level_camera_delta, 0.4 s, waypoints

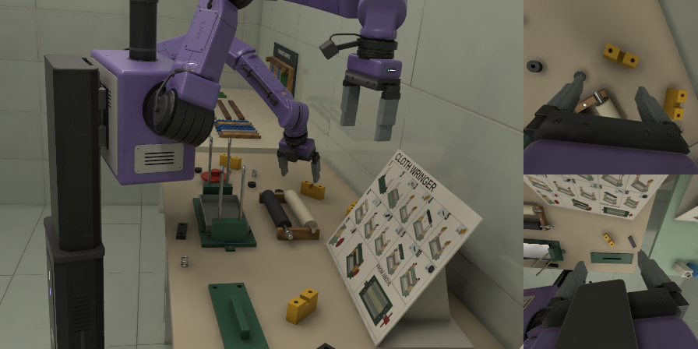R 203 217 955, 0 100 0, 44 0 -90, 94. L 159 515 1558, 21 92 33, 88 -3 -48, 94. Base. Camera 605, 3 32 95, 100 -8 0

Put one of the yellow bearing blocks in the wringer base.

R500500500 L549510555514523495500 B500500500
